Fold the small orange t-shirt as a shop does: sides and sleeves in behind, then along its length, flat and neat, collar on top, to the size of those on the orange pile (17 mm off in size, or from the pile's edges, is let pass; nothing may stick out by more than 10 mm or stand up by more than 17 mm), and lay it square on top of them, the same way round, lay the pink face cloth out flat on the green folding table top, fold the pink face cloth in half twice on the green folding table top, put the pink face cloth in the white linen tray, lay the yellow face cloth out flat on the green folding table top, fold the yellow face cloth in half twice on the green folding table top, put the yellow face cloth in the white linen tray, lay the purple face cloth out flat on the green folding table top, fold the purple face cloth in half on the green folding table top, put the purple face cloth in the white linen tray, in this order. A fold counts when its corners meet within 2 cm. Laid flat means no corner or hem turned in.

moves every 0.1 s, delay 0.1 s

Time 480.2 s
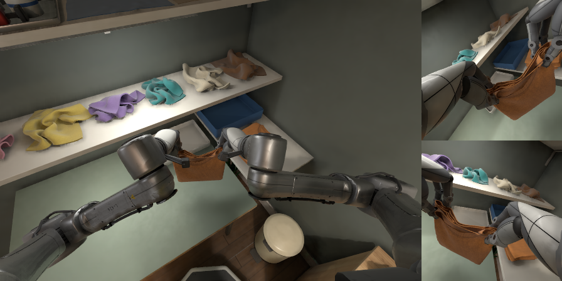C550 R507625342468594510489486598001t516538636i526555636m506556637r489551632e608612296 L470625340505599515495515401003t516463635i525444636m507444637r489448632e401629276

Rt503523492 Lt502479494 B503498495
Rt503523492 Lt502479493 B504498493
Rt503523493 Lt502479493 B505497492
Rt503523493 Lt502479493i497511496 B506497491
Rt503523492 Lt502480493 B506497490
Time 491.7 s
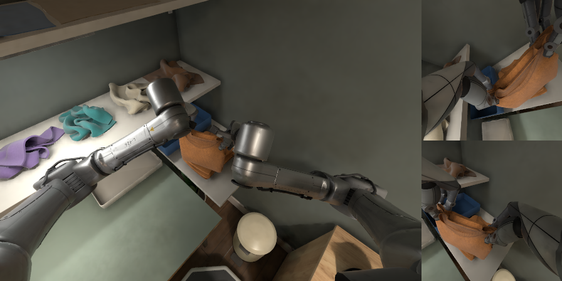C550 R509623349462591514534500594000t516539636i526555636m506556638r489551632e596618298 L476623365478598500453490412003t516464636i524445636m507444637r489448632e406609303

Rt503523492 Lt503479493
Rt503523493 Lt503479493
Rt503523493 Lt503479493
Rt503523493 Lt503479493
R499499499500501500500t503523492 L500500499t503479493
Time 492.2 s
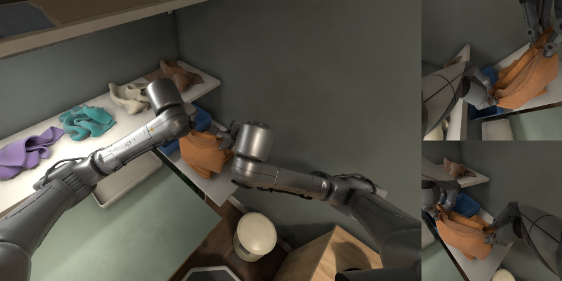C550 R509623349462592514534500594000t516539636i526555636m506556638r489551632e596618298 L475623365478598501453490412003t516464636i524445636m507444637r489448632e406609303

R495501500500504500500t503523492 L497502504500504501500t503479493
R488505501500508501500t503523492 L493504511500509502500t503479493
R481508502501511502500t503523492 L490507515501511502500t503479493
R479509503501512501500t503523492 L488509516501511502500t503479493
R479508502501510501500t503523492 L488509514501511502500t503479493
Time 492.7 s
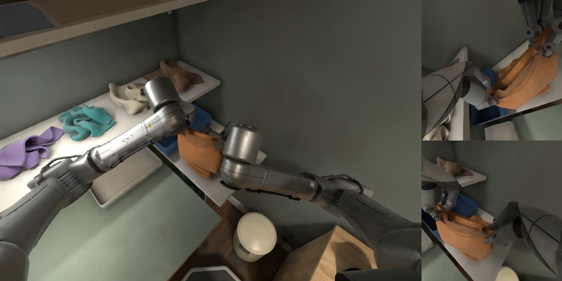C550 R505625350462591518544500590000t517540636i526556636m506556638r489551632e588621299 L473625369476597503445489417003t516464636i524445636m507444637r489448632e403607303

R480507501501509501500t503523492e473505504 L489508512501510501500t503479493
R484506500501508500500t503523492e478503504 L491506508501508501500t503479493
R489505499501506500500t503523492e483503502 L493504505501506501500t503479493
R494502499t503523492 L496502503t503479493
R498500499t503523492 L499500501500501500500t503479493
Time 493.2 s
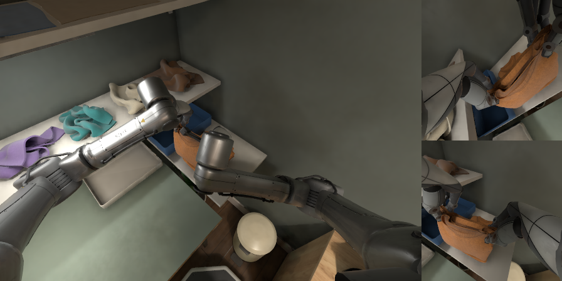C550 R496630352465590526558499581000t517540636i526556636m506556638r489551632e574625300 L468629376474596509432488428003t516464636i524445636m507444637r489448632e398605302

Rt503523492 Lt503479493
Rt503523492 Lt503479493
Rt503523492 Lt503479493
Rt503523492 Lt503479493
Rt503523492 Lt503479493
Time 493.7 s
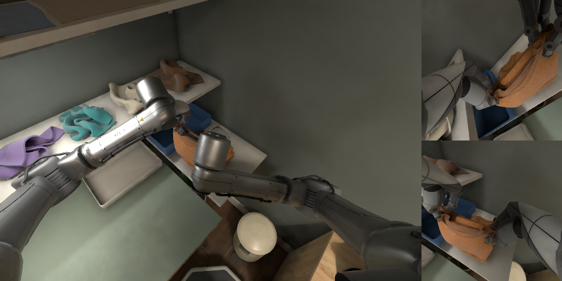C550 R495630352465590526558499581000t517540636i526556636m506556638r489551632e573625301 L467630376474596509431488428003t516464636i524445636m507444637r489448632e398604302

Rt503523492 L501499498t503479493
Rt503523492 Lt503479493
Rt503523492 Lt503479493
Rt503523492 Lt503479493
Rt503523492 Lt503479493
Rt503523492 Lt503479493
R502503501500500501500t503523492 L502503501t503479493
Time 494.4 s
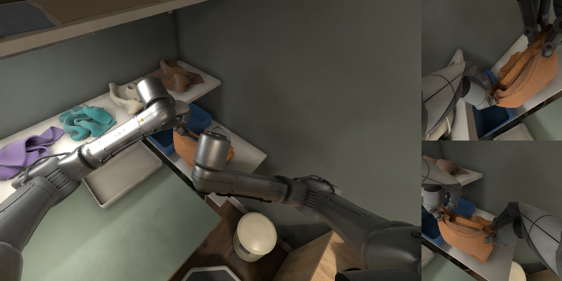C550 R495630352465590526558499581000t517540636i526556636m506556638r489551632e574625301 L468630376474596509431488428003t516464636i524445636m507444637r489448632e398605302

R505508504499500501500t503523492 L505508504499500501500t503479493
R507513507498499501500t503523492 L507512507498500502500t503479493
R509516509498499502500t503523492 L509515509498499502500t503479493
R511516510498499502500t503523492 L510516510498499502500t503479493
R511516510498499502500t503523492e516498496 L510516510499499503500t503479493
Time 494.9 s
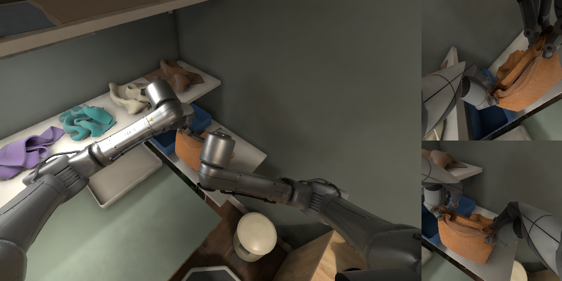C550 R498636356463590523558503582000t517540636i526556636m506556638r489551632e578626298 L471636380472596505432484428003t516464636i524445636m507444637r489448632e402605304

R511515511498499502500t503523492 L511515511499500503500t503479493
R511515511498499502500t503523492 L510515511499500503500t503479493
R511515511498498502500t503523492 L511515511499499503500t503479493
R511514512498498502500t503523492 L510514512499499502500t503479493
R511514512498499502500t503523492 L510514512499499502500t503479493
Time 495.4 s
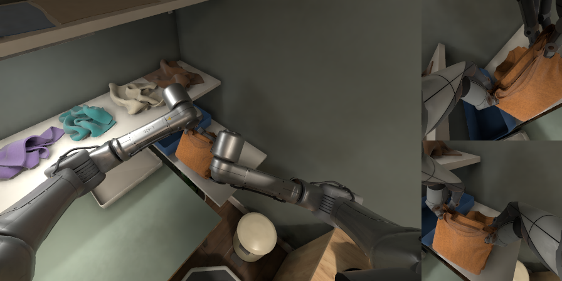C550 R503645362460590518555508583000t517540636i526556636m506556638r489551632e585625295 L475644386467594502434478428003t516464636i524445636m507444637r489448632e412605309

R511515512499499502500t503523493 L510515511499500502500t503479493
R510516511499499502500t503523493e511497499 L510515511499500502500t503479493
R510516511499499502500t503523492 L510515511499499502500t503479493
R511515511499499502500t503523492 L511515511499499502500t503479493
R511515510499498503500t503523492 L510515510499499502500t503479493
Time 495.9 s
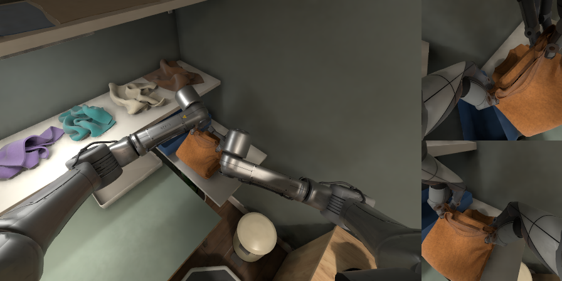C550 R509654369456589513553513584000t517540636i526556636m506556638r489551632e591624294 L481654394463593498437473428003t516464636i524445636m507444637r489448632e423604313

R511515511498498503500t503523492 L509515510499500502500t503479493
R510515511498499502500t503523492 L509515510499500502500t503479493
R508514510498499502500t503523492 L509514510499499502500t503479493
R507512509498499502500t503523492 L508511509499499502500t503479493
R506509506499499501500t503523493 L506508506499500502500t503479493
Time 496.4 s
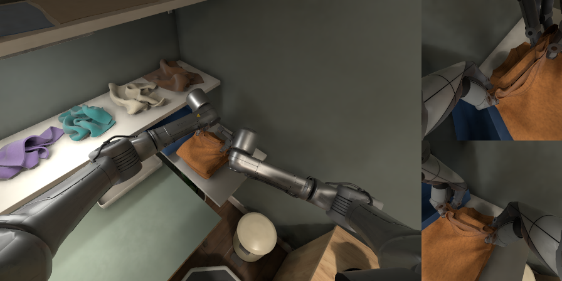C550 R514663375451587508549519585000t517539636i526556636m506556637r489551632e594623292 L487663400459591493439467428003t516464636i524445636m507444637r489448632e437601316

R505505504t503523493 L504505504499500501500t503479493
R502502501500500500500t503523492 L501503502t503479493
R500500500t503523492 Lt503479493
Rt503523492 L498499498501500500500t503479493
Rt503523492 Lt503479493
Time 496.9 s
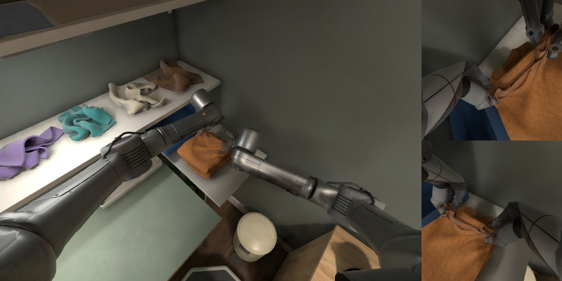C550 R516665378451587507549521585000t517539636i526556636m506556637r489551632e595623292 L488665402457590492440465428003t516464636i524445636m507444637r489448632e444599317

Rt503523492 Lt503479493
Rt503523492 Lt503479493
Rt503523493 Lt503479493
Rt503523493 Lt503479493
Rt503523492 L498498498t503479493
Rt503523492 Lt503479493
Rt503523492 Lt503479493
Rt503523492 Lt503479493
